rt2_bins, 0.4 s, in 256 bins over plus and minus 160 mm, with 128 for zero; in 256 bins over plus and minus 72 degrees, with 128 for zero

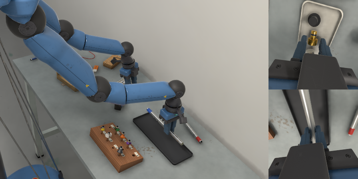R 598 -327 880, 0 0 -100, 100 8 0, 15. L 638 80 832, 18 -4 -98, -92 -37 -15, 34. Base. Camera -126 -1178 1945, 42 67 -61, 87 -49 6

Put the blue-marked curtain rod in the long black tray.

0 126 129 100 128 128 128 254 117 131 187 128 128 128 66 128 128 128
